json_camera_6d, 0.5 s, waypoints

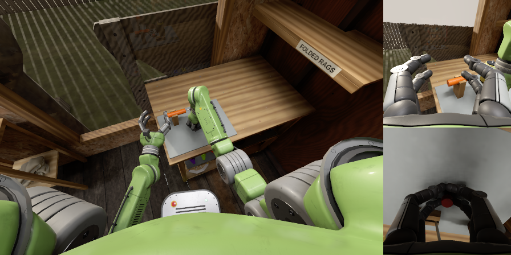R 29 -7 816, 0 49 87, -81 51 -29, 0, tips 19 -9 142, 18 5 141, -18 17 146, -18 -18 146. L -153 -50 628, 2 -87 49, 100 2 -1, 63, tips 18 40 147, 18 -40 147, -18 -40 147, -18 40 147. Base. Camera 1512, 0 -49 -87
{"right": {"position": [0.029, -0.007, 0.816], "rotation": [0.583, 0.708, -0.398, -0.813, 0.507, -0.288], "gripper": 0.000, "thumb": [0.019, -0.009, 0.142], "index": [0.018, 0.005, 0.141], "middle": [-0.018, 0.017, 0.146], "ring": [-0.018, -0.018, 0.146]}, "left": {"position": [-0.153, -0.050, 0.628], "rotation": [0.002, -0.494, -0.870, 1.000, 0.020, -0.009], "gripper": 0.063, "thumb": [0.018, 0.040, 0.147], "index": [0.018, -0.040, 0.147], "middle": [-0.018, -0.040, 0.147], "ring": [-0.018, 0.040, 0.147]}, "base": [0.000, 0.000, 0.000]}

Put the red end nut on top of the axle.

{"right": {"position": [0.028, -0.041, 0.757], "rotation": [0.582, 0.707, -0.401, -0.813, 0.504, -0.291], "gripper": 0.000, "thumb": [0.018, 0.008, 0.132], "index": [0.018, -0.019, 0.125], "middle": [-0.018, -0.020, 0.124], "ring": [-0.018, 0.021, 0.124]}, "left": {"position": [-0.153, -0.051, 0.628], "rotation": [0.003, -0.494, -0.870, 1.000, 0.020, -0.008], "gripper": 0.064, "thumb": [0.018, 0.040, 0.147], "index": [0.018, -0.040, 0.147], "middle": [-0.018, -0.040, 0.147], "ring": [-0.018, 0.040, 0.147]}, "base": [0.000, 0.000, 0.000]}
